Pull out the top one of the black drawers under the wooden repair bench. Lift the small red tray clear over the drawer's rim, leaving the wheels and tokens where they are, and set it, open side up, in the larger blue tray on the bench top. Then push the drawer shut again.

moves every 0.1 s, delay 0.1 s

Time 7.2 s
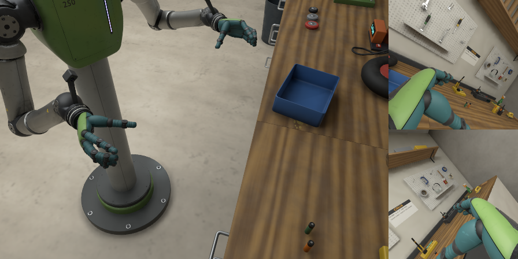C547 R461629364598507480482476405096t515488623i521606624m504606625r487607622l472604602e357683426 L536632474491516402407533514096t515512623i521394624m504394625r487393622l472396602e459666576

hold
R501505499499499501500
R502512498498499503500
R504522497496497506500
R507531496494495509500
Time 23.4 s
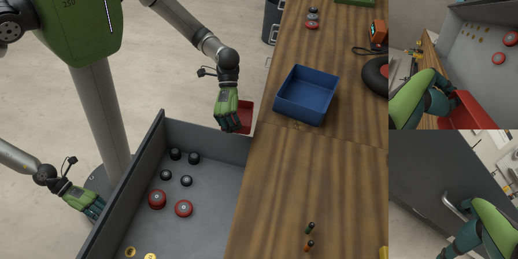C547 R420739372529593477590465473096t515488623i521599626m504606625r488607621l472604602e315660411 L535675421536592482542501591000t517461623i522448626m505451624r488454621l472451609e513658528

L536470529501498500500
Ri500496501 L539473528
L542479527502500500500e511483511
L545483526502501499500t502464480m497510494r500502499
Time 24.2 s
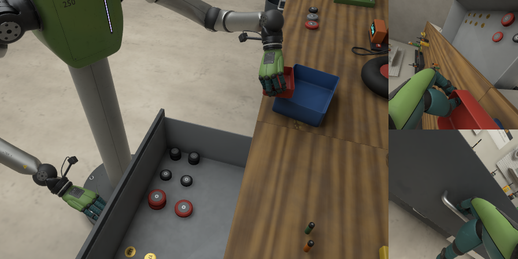C547 R420739372529593477590465472096t515488623i521599626m504606625r488607621l472604602e315660411 L573659445537592484542499591000t517461623i522448626m507451624r488455621l472451609e523643537

L551500523501503500500
L550501522501503499500
L548503520501502499500
L543506518501502499500
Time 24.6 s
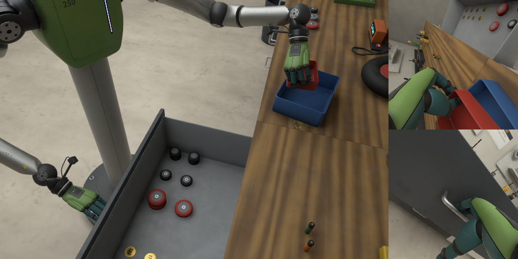C547 R420739372529593477590465472096t515488623i521599626m504606625r488607621l472604602e315660410 L595659455536592483546498589000t517461623i522448626m507451624r488455621l472451609e528636531

L531509513
L518510508
L508506503
hold
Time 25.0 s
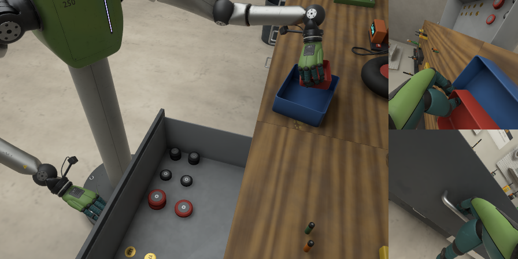C547 R420739372529593477590465472096t515488623i521599626m504606625r488607621l472604602e315660410 L604663459536592483547498588000t517461623i522448626m507451624r488455621l472451609e530632526

hold
L500500500
Ri501495501 L500502500t501464480i496527486m498511494r501503499
L496507498501501500500
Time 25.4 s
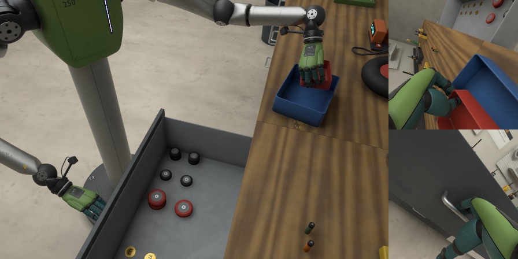C547 R420739372529593477590465472096t515488623i521599626m504606625r488607621l472604602e315660410 L604663459537591483547497588000t517461623i522448626m507451624r488454621l472451609e530632526

L493514496
Ri500496501 L495525497501501501500
L497534499501501501500
L499536500
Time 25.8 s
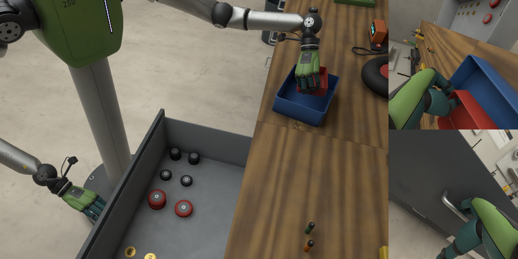C547 R420739372529593477590465472096t515488623i521599626m504606625r488607621l472604602e315660410 L602673458535592484549497587000t517461624i522448626m506451624r488455621l472451609e528636525

Ri500495501 L499532500
L500522500
Ri499494501 L500515500
L500510499
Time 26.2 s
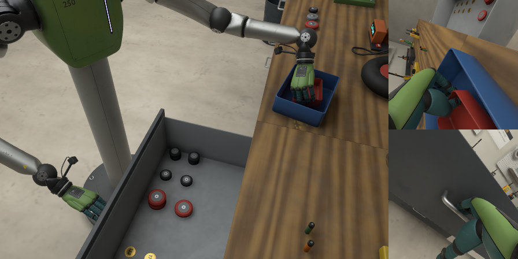C547 R420739372529593477590465472096t515488623i521598626m504606625r488607621l472604602e315660410 L602684458535592484549497587000t517461624i522448626m506451624r488455621l472451609e527639523

Ri499494501 L499508500
Ri500495501
Ri500495501 L500501500
Ri500494501
hold
Lt501472487i497520490m499508495r501502499
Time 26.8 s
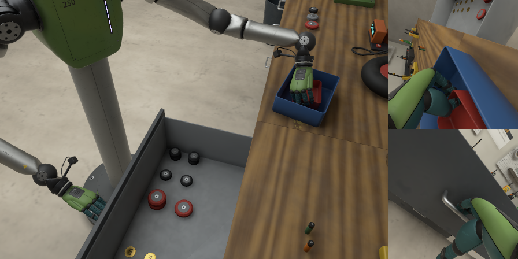C547 R420739372529593477590465472096t515488623i521597626m504606625r488607621l472604602e315660410 L602686458535592484549497587000t516461624i522448626m506451624r488454621l472451609e526640523

L500500500t500490497i499507498m499503499r500501500
L500499500t500501500i500499500m500499500r500499500
Li500499500r500499500l500498500
R499500501 L500499500t500501499i500498500m501498500r500498500l500497500
R500496500 L500498500t500500499i500493501m501497500r500497500l500496500
R501491500 L500497500t500503499i500490500m501493500r500492500l500494500
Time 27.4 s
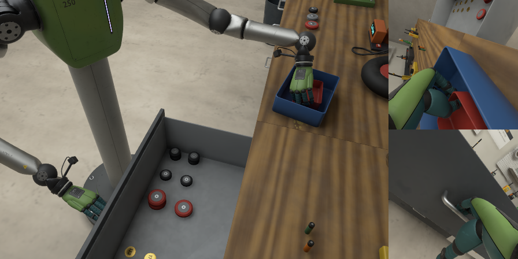C547 R420739372528593477590466472096t515488623i521597626m504606625r488607621l472604602e315659410 L602686458535592484549496587001t516465624i522449626m506449624r488453622l472449609e526640523

R503485500 L500492500t499510500i501484498m499487501r500484501l499485500
R504482500i500498501e496488486 L500485500t499515501i500482498m499486501r500481501l500481500
R502482499i500508499e495487487 L500475500t499517500i500482499m498485500r500482500l500481500
R501484500i501512498e496489490 L500465500t499517500i499483500m499484500r500483500l501483500
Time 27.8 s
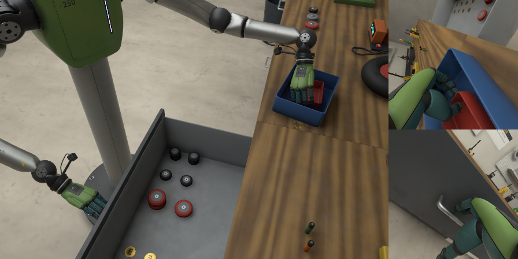C547 R421733372528593477590466472096t515488623i520592627m504606625r488607621l472604602e313654405 L602681458535592484549496587028t516476624i522431625m506435625r488435622l472432609e527638525

R507490498i501512497e502495490 L496458502498498500500t500513500i499487500m499483500l501487500
R516496495e511502488 L490456504497495500500t500507500m499487500r500488499
R525499492e519507484 L482459508495492501500m499493500r500492499l500495500
R533499489i500503499m500504499e526509481 L476463510492490501500l500497500
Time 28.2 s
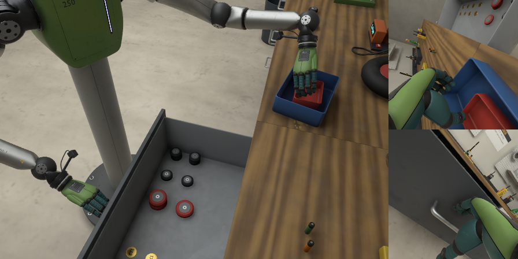C547 R425729370528593477590466472096t515488623i521603625m504603626r488607621l472604602e317654400 L599663459537591483544499590059t515491624i521416625m504417625r488419622l473416609e527637534

R540499487i500504499m500505499e533510478 L475467512491489501500l500498500
R545499485e538510477 L477472511492490502500
R550499484i500504498m500506499e543511478 L482479508494492502500
R551499484e545510480 L488487505496495501500
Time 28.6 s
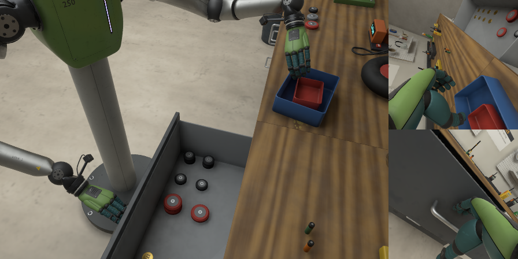C547 R443730365528593477590466472096t515488623i521604625m504604626r488607621l472604602e333659391 L588649464538590478529510595060t515491624i521415625m504416625r488415621l473413609e522639548

R551499484i499505498m500506499e547508483 L494494502
R552499484i500503499m499506498e548506485
R551499484i500502499m499507498e549504487
R551498484e550502489
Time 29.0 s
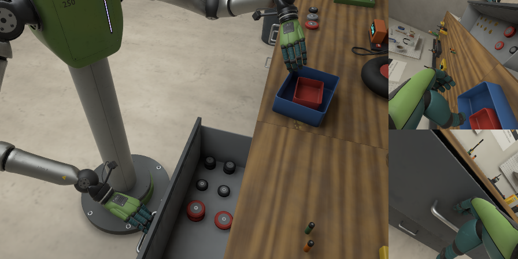C547 R464730358528593477590466472096t515488623i521605625m504605626r488607621l472604602e353662385 L586646465539589478526513596060t515491624i521415625m504416625r488415621l473413609e521639550

R550498484e551499491
R550498484e552496493
R550499485e553494496
R548499485e554492499
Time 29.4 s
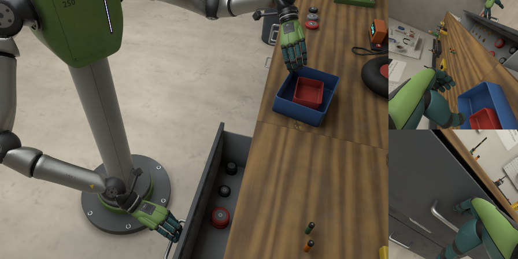C547 R486730351528593477590466472096t515488623i521602625m504605625r488607621l472604602e376661382 L586646465539589478526513596060t515491624i521415625m504416625r488415621l473413609e521639550

R544499487m500507499e551490501
R537499489e547488503
R530500491m501505499
R523500493
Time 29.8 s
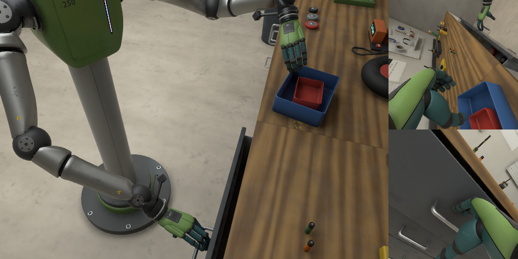C547 R504729346528593477590466472096t515488623i521602625m503608625r488607621l472604602e397656383 L586646465539589478526513596060t515491624i521415625m504416625r488415621l473413609e521639550

R516500495m501503499
R510500497
R506500498m501502499
R505500499
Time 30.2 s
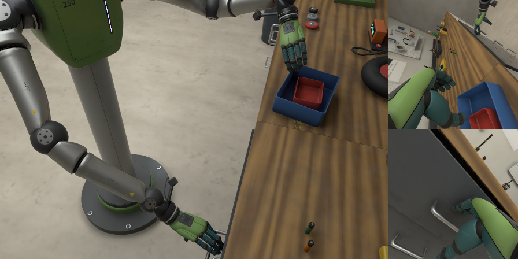C547 R511729344528593477590466472096t515488623i521602625m504608625r488607621l472604602e405653385 L586646465539589477526513596060t515491624i521415625m504416625r488415621l473413609e521639550

R505500499
R505500499m500503499
Rm500503499
Rm500503499
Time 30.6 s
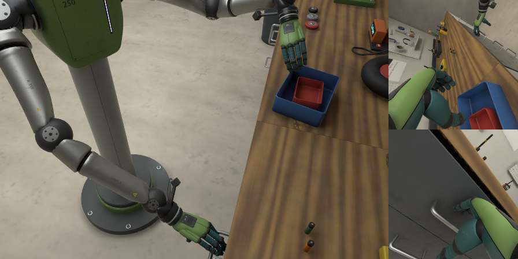C547 R512729343528593476590466472096t515488623i521602625m504607625r488607621l472604602e407652386 L586646465539589477526513596060t515491624i521415625m504416625r488415621l473413609e521639550

hold
hold
R494499502m500502500
R487497505
R476494507m500499501
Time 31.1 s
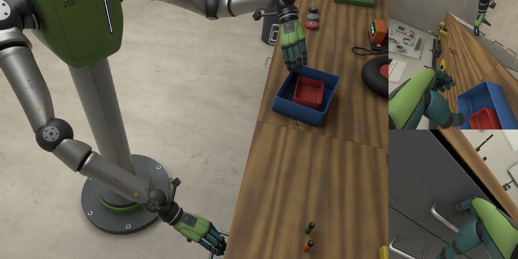C547 R511729344528593476590466472096t515488623i521602625m504609625r488607621l472604602e402654384 L586647465539589477526513596060t515491624i521415625m504416625r488415621l473413609e521639550

R469490509m500498501
R461488511m500498500
R458487513
R461488512m500499500
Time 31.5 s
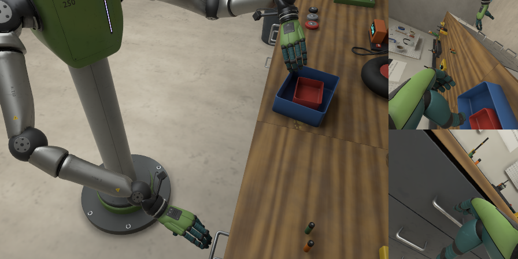C547 R496724348528593476590466472096t515488623i521602625m504607625r488607621l472604602e380657379 L586646465539589477527513596060t515491624i521415625m504416625r488415621l473413609e521639550

R465489511
R474492508
R483495506e482496497
R492499503e492497497
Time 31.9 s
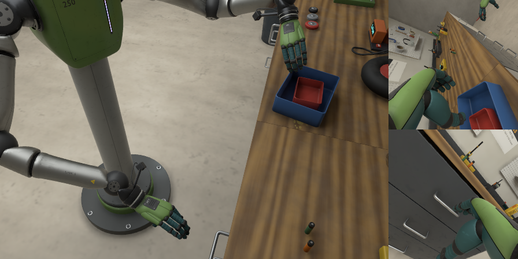C547 R483719352528593476590466472096t515488623i521602625m504606625r488607621l472604602e366657378 L586646465539589477527513596060t515491624i521415625m504416625r488415621l473413609e521639550

Re498499499
R500500500
hold
hold
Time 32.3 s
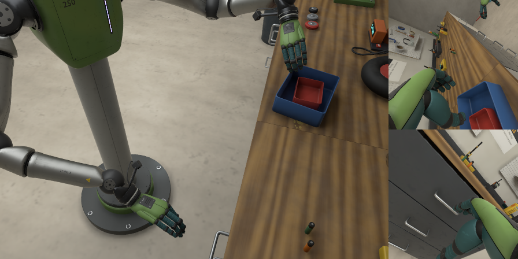C547 R481719353528593477590466472096t515488623i521602625m504606625r488607621l472604602e365657378 L586646465539589477526513596060t515491624i521415625m504416625r488415621l473413609e521639550

hold
hold
hold
hold
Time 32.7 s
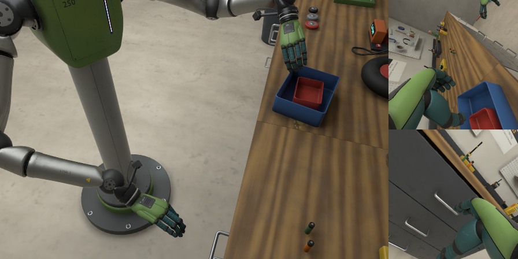C547 R481719353528593477590466472096t515488623i521602625m504606625r488607621l472604602e365657378 L586646465539589477526513596060t515491624i521415625m504416625r488415621l473413609e521639550

hold
hold
hold
hold
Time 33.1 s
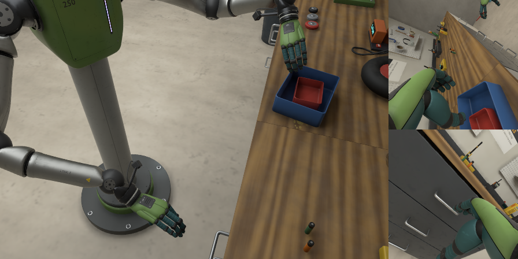C547 R481719353528593477590466472096t515488623i521602625m504606625r488607621l472604602e365657378 L586646465539589477526513596060t515491624i521415625m504416625r488415621l473413609e521639550

done
